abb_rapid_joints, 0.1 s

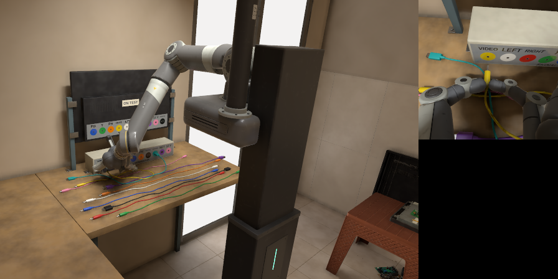R joints 8 88 36 106 43 -75 69, 618 207 39, 71 1 -71, 2 -100 0, 4, tips 0 -16 158, 30 126 156, 0 11 161, -30 126 156. Torso joints 982. Base. Camera -623 775 675, 69 -65 -33, -66 -74 8
MoveAbsJ [8.3,87.8,36.2,106.1,43.3,-74.9,68.8], vmax, fine, tool0;
g_MoveTo 3.8;
Set_thumb [0.0,-16.5,158.3];
Set_index [30.3,126.0,155.7];
Set_middle [0.0,10.6,160.8];
Set_ring [-30.3,125.7,155.9];
Set_torso [981.7];
Set_base [0.0,0.0,0.0];

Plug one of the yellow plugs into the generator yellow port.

g_MoveTo 0.0;
Set_thumb [0.0,4.5,143.8];
Set_index [30.3,125.6,156.0];
Set_middle [0.0,-21.6,134.1];
Set_ring [-30.3,126.1,156.2];
Set_base [0.1,0.0,0.0];
